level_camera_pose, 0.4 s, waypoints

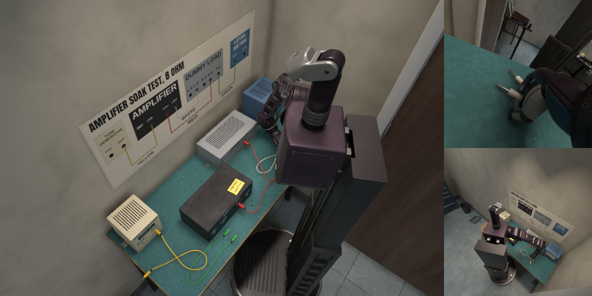R 298 1232 989, 28 96 4, 51 -12 -85, 9, tips 14 24 90, 15 55 91, 5 37 62, -8 34 56, -18 33 50. Base. Camera 1234, -1 78 63, 100 2 0
R574808497528596504551488415009t500500500i500500500m500500500r500500500l500500500 B500500500

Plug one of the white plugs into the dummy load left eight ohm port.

R574808497528596504551489415002t500505500i500494500 B500500499
